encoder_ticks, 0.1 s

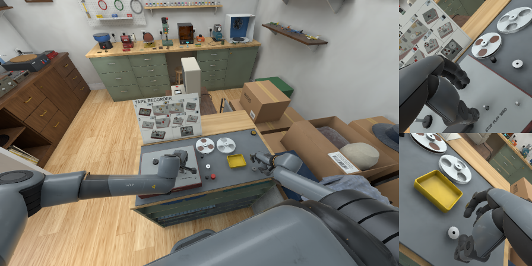R joints -38 60 -8 111 26 -25 33, 358 -458 58, 0 1 -100, 100 -5 0, 20, tips 17 22 107, 26 71 109, 6 44 75, -13 40 66. L joints 64 36 -102 110 15 -59 94, 464 -58 127, 0 0 -100, -92 40 0, 50, tips 17 -13 123, 27 -80 125, 6 -80 125, -16 -80 121. Torso joints 831. Base. Head -19 49. Camera 124 -26 754, 62 -22 -75, -33 -94 0
1620,2726,1953,3308,2339,1762,2428,20,17,22,107,26,71,109,6,44,75,-13,40,66,2774,2461,891,3295,2223,1381,3116,50,17,-13,123,27,-80,125,6,-80,125,-16,-80,121,831,0,0,2048,1826,2601

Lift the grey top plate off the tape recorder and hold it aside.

1620,2726,1953,3308,2338,1763,2428,20,17,21,108,26,71,109,6,44,75,-13,40,66,2749,2512,889,3333,2197,1330,3179,50,17,-13,123,27,-81,125,6,-80,125,-15,-80,121,832,0,0,2048,1827,2602
